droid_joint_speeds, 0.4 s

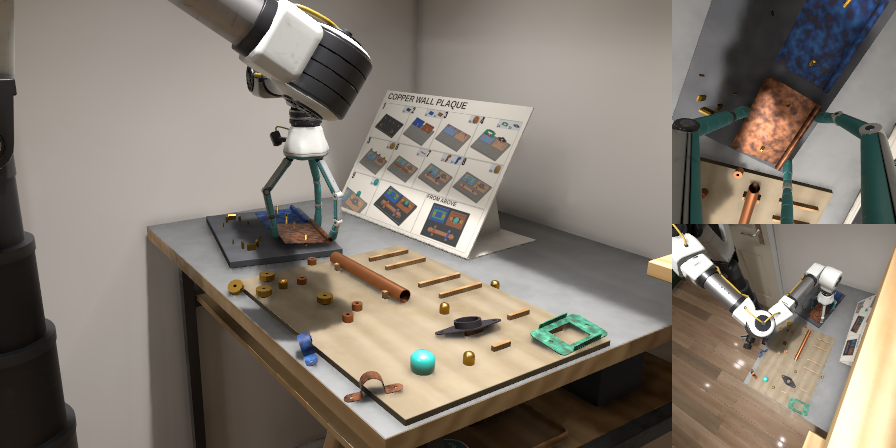R joints 52 28 -76 96 56 -88 92, 545 -80 32, 0 0 -100, 88 -47 0, 103, tips 0 -64 199, 44 33 199, -44 33 200. Torso joints 479. Base. Camera -274 -927 406, 69 66 -29, 69 -73 -1

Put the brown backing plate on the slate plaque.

[-0.01, 0.00, 0.00, 0.00, -0.01, 0.01, 0.00, 0.27, 0.000, -0.069, 0.004, 0.068, 0.043, 0.002, -0.069, 0.043, 0.002, 0.000, 0.000, 0.000, 0.000]
